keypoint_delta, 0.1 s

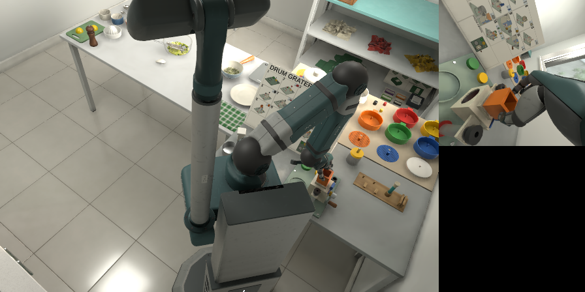R 529 1101 769, 37 91 -19, 57 -6 82, 28, tips 16 17 124, 16 75 125, 6 45 64. Base. Camera 2150, 6 78 63, 100 -7 0

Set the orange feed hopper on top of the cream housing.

R504502502504498509486502484t500511498i501489498m500500500 B500500500
